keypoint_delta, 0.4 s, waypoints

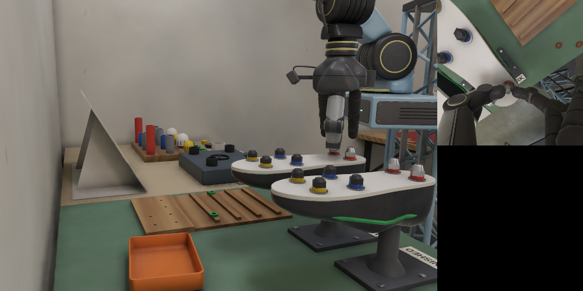R 236 134 741, 0 100 0, 36 0 93, 11, tips 0 -21 159, 30 124 157, 0 13 160, -30 124 157. Camera 316, 0 18 98, 100 -1 0

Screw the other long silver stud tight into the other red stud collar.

R500500500504501511496500491t500511493i500493506m500483491r500493506
